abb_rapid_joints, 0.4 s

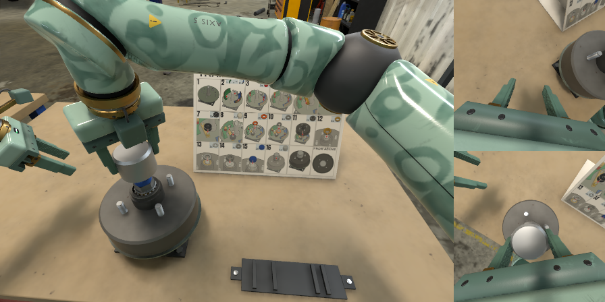R joints 111 1 -81 88 -130 114 21, 477 86 1045, 21 10 -97, 48 -88 1, 64. L joints 87 56 -69 89 -108 86 -57, 593 274 956, 25 -44 -86, -88 -47 -1, 56. Torso joints 257. Base. Head -12 42. Camera 183 -16 1297, 73 -15 -67, -21 -98 0
T_ROB_R: MoveAbsJ [111.3,1.0,-80.7,87.8,-129.8,114.1,20.7], vmax, fine, tool0;
T_ROB_R: g_MoveTo 63.8;
T_ROB_L: MoveAbsJ [86.9,56.5,-69.1,89.3,-107.7,85.9,-57.4], vmax, fine, tool0;
T_ROB_L: g_MoveTo 55.9;
Set_torso [256.5];
Set_base [0.0,0.0,0.0];
Set_head [-11.9,42.1];

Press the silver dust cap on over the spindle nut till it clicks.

T_ROB_R: MoveAbsJ [110.1,1.0,-81.1,88.2,-130.4,113.0,21.5], vmax, fine, tool0;
T_ROB_R: g_MoveTo 52.3;
Set_head [-11.8,42.1];
